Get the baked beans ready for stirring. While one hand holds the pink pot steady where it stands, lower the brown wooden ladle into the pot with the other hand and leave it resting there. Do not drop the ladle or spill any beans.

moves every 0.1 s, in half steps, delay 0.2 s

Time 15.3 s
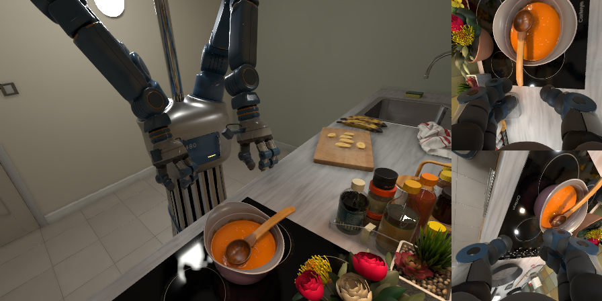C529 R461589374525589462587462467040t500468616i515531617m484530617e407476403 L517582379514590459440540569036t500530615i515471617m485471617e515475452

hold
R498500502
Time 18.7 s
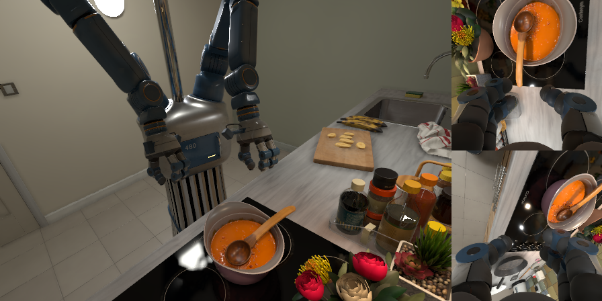C529 R456586376520590460587466466040t500468616i515531617m484531617e406472408 L517582379514590459440540569036t500530615i515471617m485471617e515475452

hold
hold
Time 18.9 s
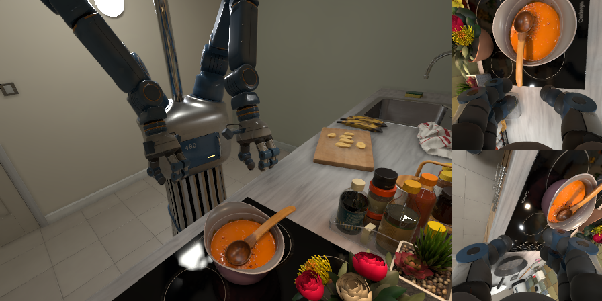C529 R456586376520590460587466466040t500468616i515531617m484531617e406472408 L517582379514590459440540569036t500530615i515471617m485471617e515475452

hold
hold
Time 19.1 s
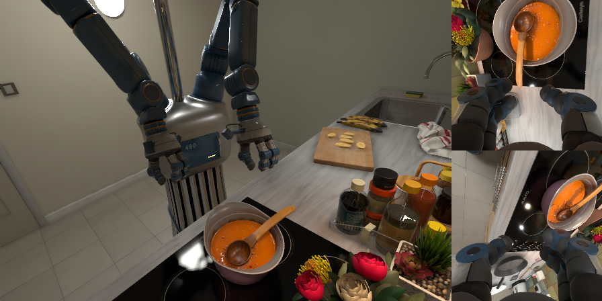C529 R456586376520590460587466466040t500468616i515531617m484531617e406472408 L517582379514590459440540569036t500530615i515471617m485471617e515475452

hold
hold
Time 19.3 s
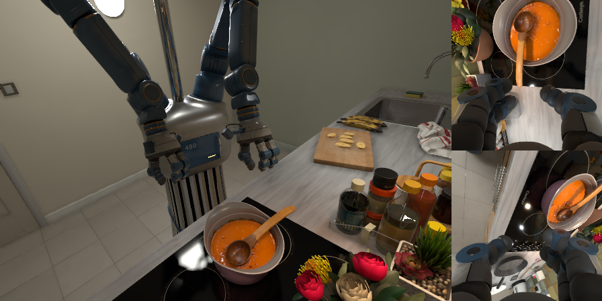C529 R456586376520590460587466466040t500468616i515531617m484531617e406472408 L517582379514590459440540569036t500530615i515471617m485471617e515475452

hold
hold
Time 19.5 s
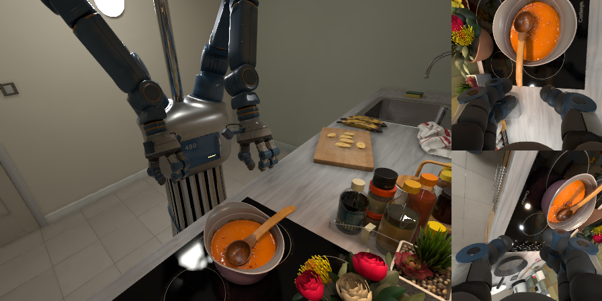C529 R456586376520590460587466466040t500468616i515531617m484531617e406472408 L517582379514590459440540569036t500530615i515471617m485471617e515475452

hold
hold
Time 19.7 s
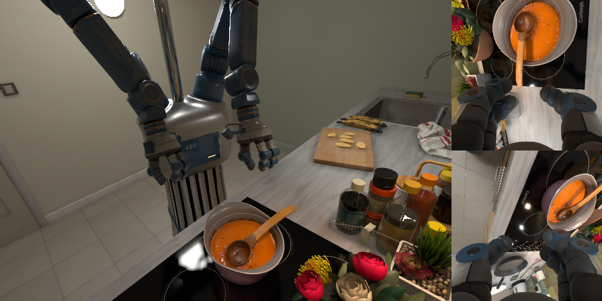C529 R456586376520590460587466466040t500468616i515531617m484531617e406472408 L517582379514590459440540569036t500530615i515471617m485471617e515475452

hold
hold
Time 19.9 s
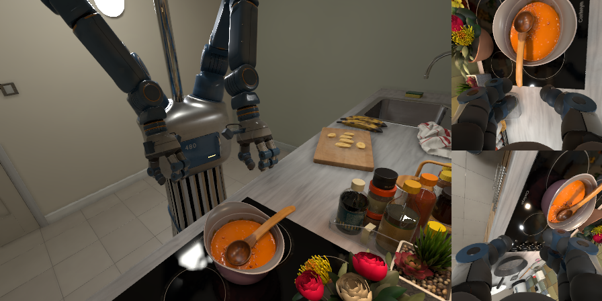C529 R456586376520590460587466466040t500468616i515531617m484531617e406472408 L517582379514590459440540569036t500530615i515471617m485471617e515475452

hold
hold
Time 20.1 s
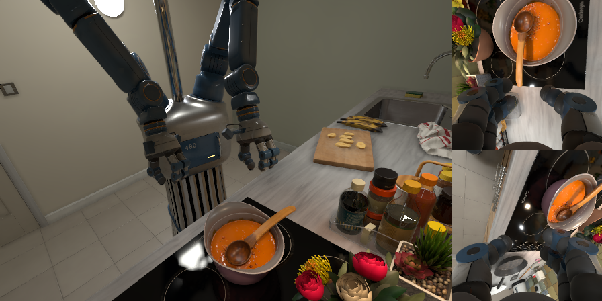C529 R456586376520590460587466466040t500468616i515531617m484531617e406472408 L517582379514590459440540569036t500530615i515471617m485471617e515475452

hold
hold
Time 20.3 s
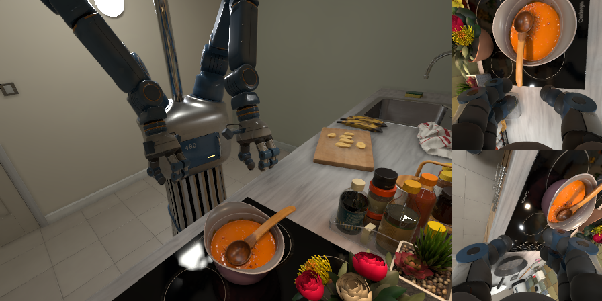C529 R456586376520590460587466466040t500468616i515531617m484531617e406472408 L517582379514590459440540569036t500530615i515471617m485471617e515475452

hold
hold
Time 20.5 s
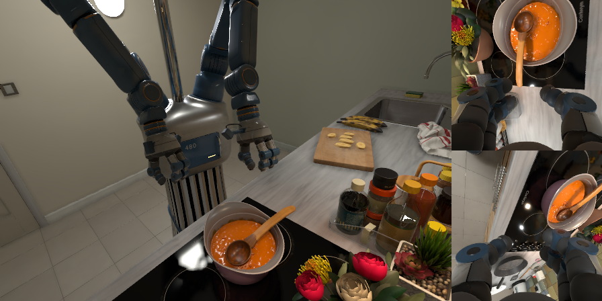C529 R456586376520590460587466466040t500468616i515531617m484531617e406472408 L517582379514590459440540569036t500530615i515471617m485471617e515475452

hold
hold
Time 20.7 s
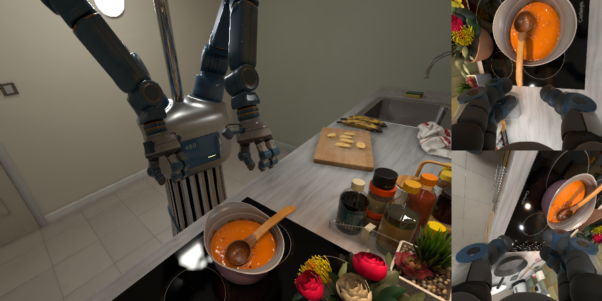C529 R456586376520590460587466466040t500468616i515531617m484531617e406472408 L517582379514590459440540569036t500530615i515471617m485471617e515475452

hold
hold
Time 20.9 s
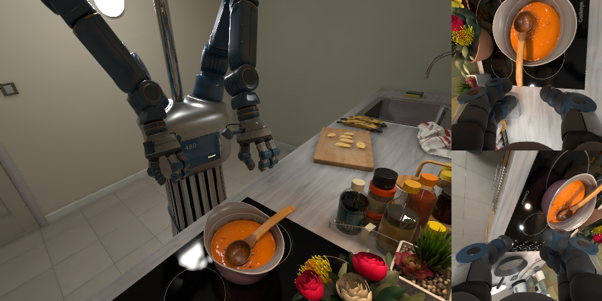C529 R456586376520590460587466466040t500468616i515531617m485531617e406472408 L517582379514590459440540569036t500530615i515471617m485471617e515475452

hold
hold
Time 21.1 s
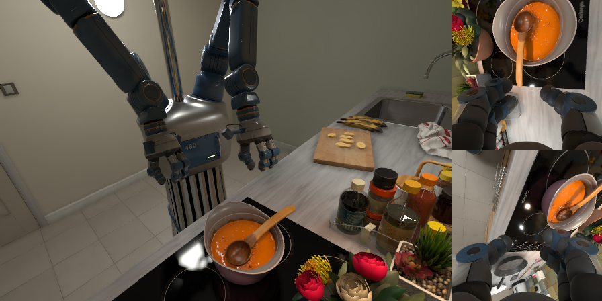C529 R456586376520590460587466466040t500468616i515531617m484531617e406472408 L517582379514590459440540569036t500530615i515471617m485471617e515475452

hold
hold
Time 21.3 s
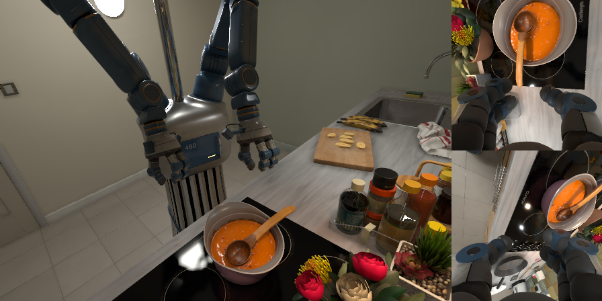C529 R456586376520590460587466466040t500468616i515531617m484531617e406472408 L517582379514590459440540569036t500530615i515471617m485471617e515475452

hold
hold
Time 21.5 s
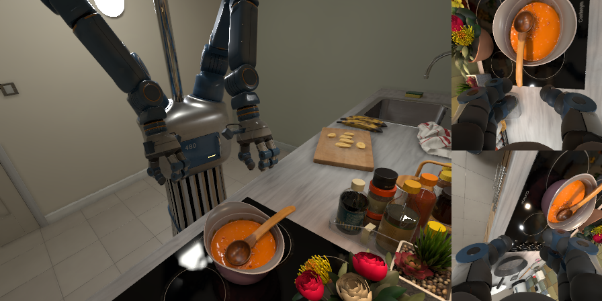C529 R456586376520590460587466466040t500468616i515531617m484531617e406472408 L517582379514590459440540569036t500530615i515471617m485471617e515475452

hold
hold
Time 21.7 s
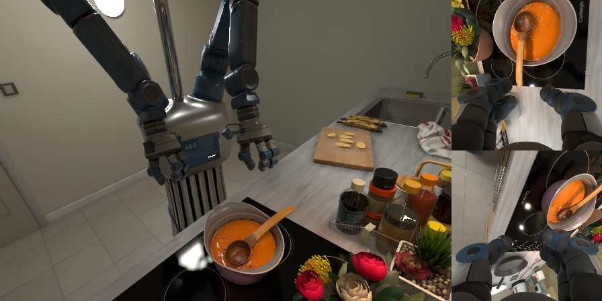C529 R456586376520590460587466466040t500468616i515531617m484531617e406472408 L517582379514590459440540569036t500530615i515471617m485471617e515475452

hold
hold
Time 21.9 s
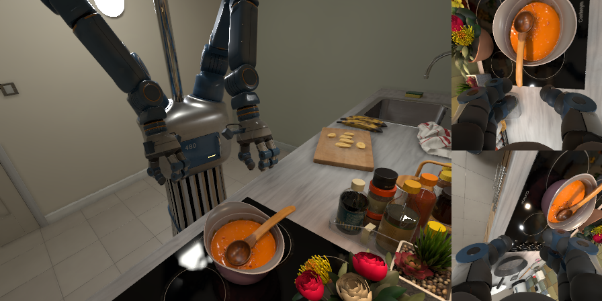C529 R456586376520590460587466466040t500468616i515531617m484531617e406472408 L517582379514590459440540569036t500530615i515471617m485471617e515475452

hold
hold
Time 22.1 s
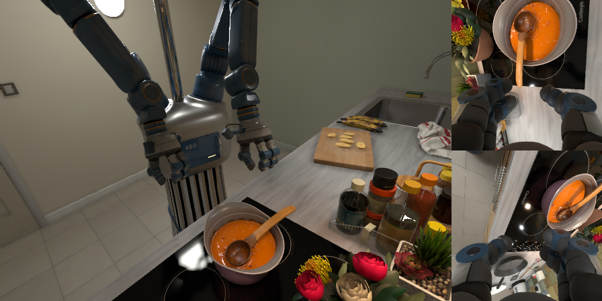C529 R456586376520590460587466466040t500468616i515531617m484531617e406472408 L517582379514590459440540569036t500530615i515471617m485471617e515475452

hold
hold
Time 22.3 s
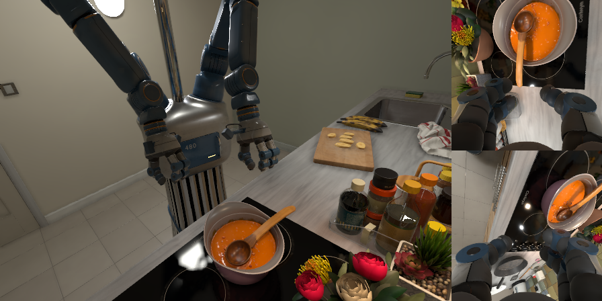C529 R456586376520590460587466466040t500468616i515531617m484531617e406472408 L517582379514590459440540569036t500530615i515471617m485471617e515475452

hold
hold
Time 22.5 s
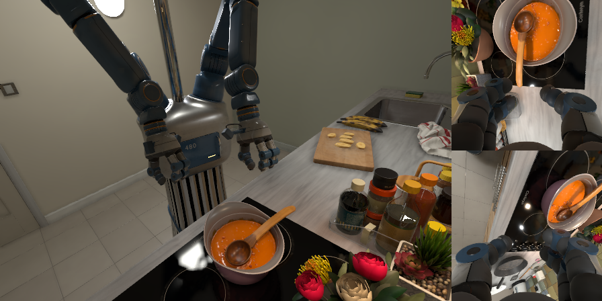C529 R456586376520590460587466466040t500468616i515531617m484531617e406472408 L517582379514590459440540569036t500530615i515471617m485471617e515475452

done
